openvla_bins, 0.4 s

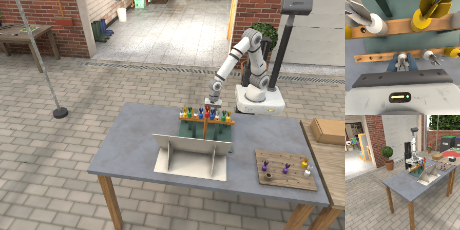R 271 7 1643, -3 91 42, -99 -10 14, 25. Base. Camera 1126, -1 -78 -62

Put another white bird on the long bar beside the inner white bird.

128 135 134 128 128 128 40 128 128 128
